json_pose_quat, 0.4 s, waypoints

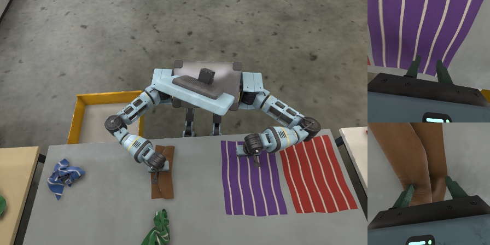R 513 -236 834, 1 -10 -100, 18 -98 10, 80. L 410 232 909, -1 0 -100, 11 -99 0, 39. Base. Camera 767 -11 2000, -44 -9 -89, -10 99 -5
{"right": {"position": [0.513, -0.236, 0.834], "rotation": [0.050, 0.995, 0.091, -0.001], "gripper": 0.080}, "left": {"position": [0.410, 0.232, 0.909], "rotation": [0.002, -0.998, -0.055, 0.004], "gripper": 0.039}, "base": [0.000, 0.000, 0.000]}

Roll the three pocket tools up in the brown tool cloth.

{"right": {"position": [0.515, -0.261, 0.834], "rotation": [0.051, 0.995, 0.087, -0.001]}, "left": {"position": [0.410, 0.231, 0.909]}}
